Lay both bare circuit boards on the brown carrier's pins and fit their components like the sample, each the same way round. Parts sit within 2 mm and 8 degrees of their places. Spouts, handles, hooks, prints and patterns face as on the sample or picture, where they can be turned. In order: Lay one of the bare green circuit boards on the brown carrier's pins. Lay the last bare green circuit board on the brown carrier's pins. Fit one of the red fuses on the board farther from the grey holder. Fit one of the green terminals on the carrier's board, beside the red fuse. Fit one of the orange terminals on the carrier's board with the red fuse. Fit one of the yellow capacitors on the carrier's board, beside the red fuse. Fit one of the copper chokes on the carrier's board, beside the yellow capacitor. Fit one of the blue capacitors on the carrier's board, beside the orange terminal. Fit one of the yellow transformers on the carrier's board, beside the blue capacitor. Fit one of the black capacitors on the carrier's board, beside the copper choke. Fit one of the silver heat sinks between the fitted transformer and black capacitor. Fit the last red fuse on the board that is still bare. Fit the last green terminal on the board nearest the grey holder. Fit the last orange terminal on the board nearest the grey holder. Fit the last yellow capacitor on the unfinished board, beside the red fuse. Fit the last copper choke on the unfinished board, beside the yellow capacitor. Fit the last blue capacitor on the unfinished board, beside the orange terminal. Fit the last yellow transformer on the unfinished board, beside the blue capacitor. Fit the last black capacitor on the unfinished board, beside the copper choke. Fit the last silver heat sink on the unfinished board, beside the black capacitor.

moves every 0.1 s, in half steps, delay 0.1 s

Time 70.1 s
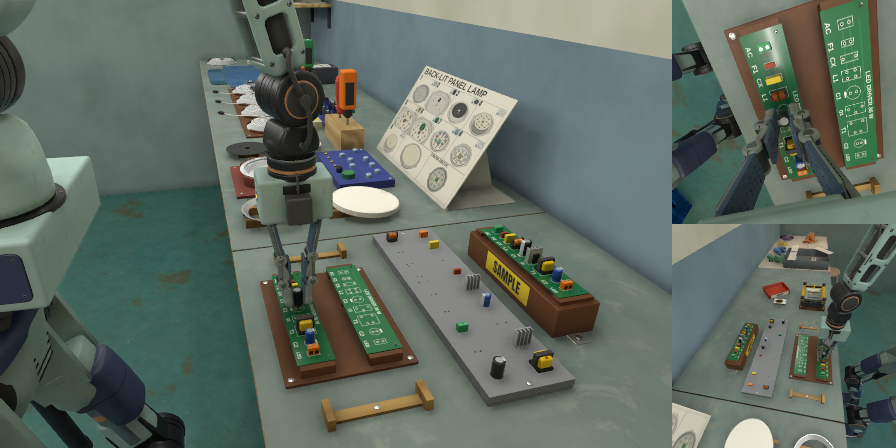C526 R486603403500600500597500525014e456451389

R500510500
hold
hold
R500502500500500500510
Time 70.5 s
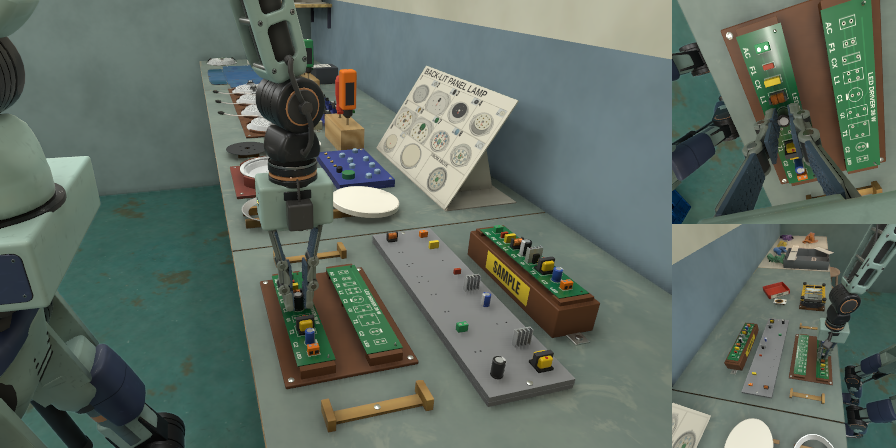C526 R486605403501600500597499525014e458452389

hold
hold
hold
R500492500
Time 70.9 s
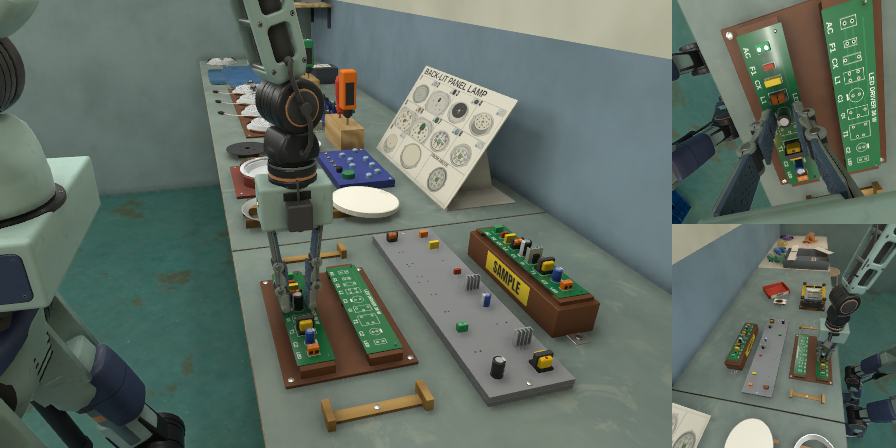C526 R486605403501600500597499525024e458453390

R500478500
R508468501500500500512
R524466506
R554474512
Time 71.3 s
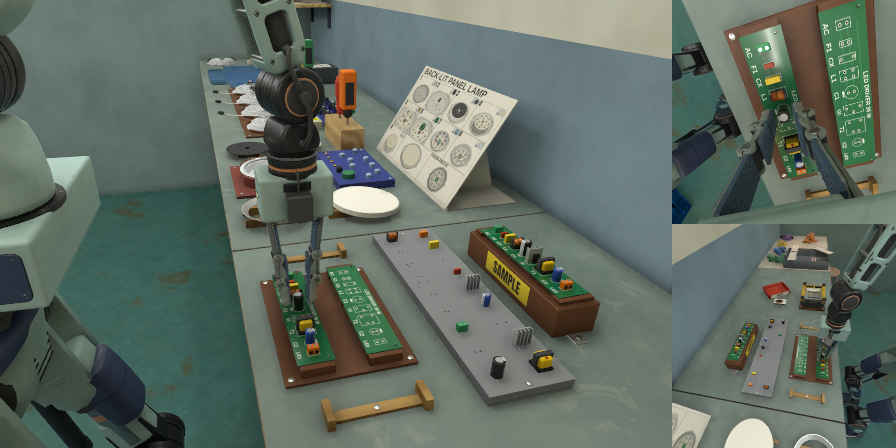C526 R487601403501600500597499525025e455450388

R587484520e526518500
R613492525e545534506
R625498528e554546506
R630500527e559556506
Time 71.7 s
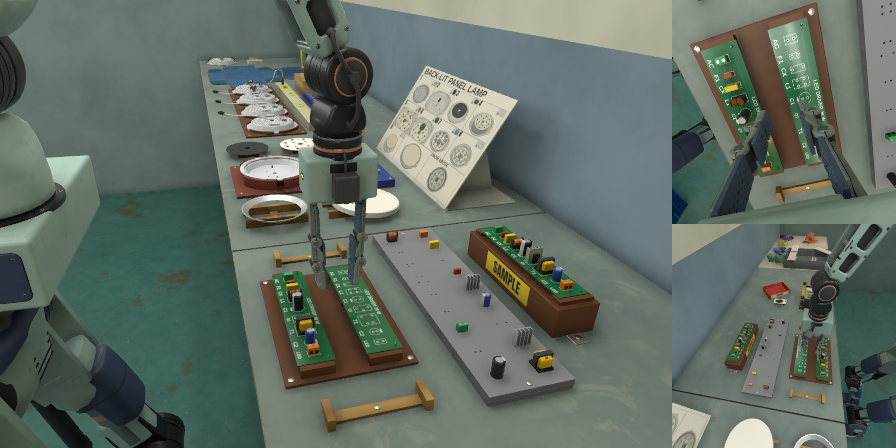C526 R504597408500600500597500525036e459453387

R629500529e558562507
R629500529e556566511
R627500528e555572515
R613502525
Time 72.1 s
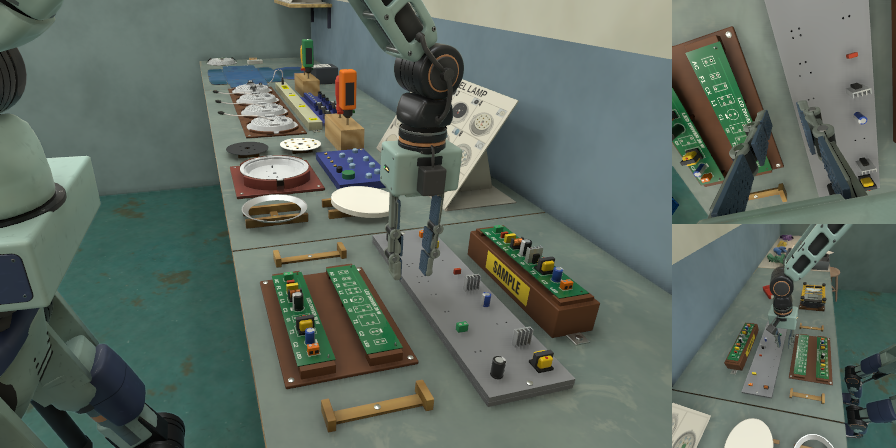C526 R532597414499600500597501525036e472467389

R591508522
R565512515
R537514509
R517512505
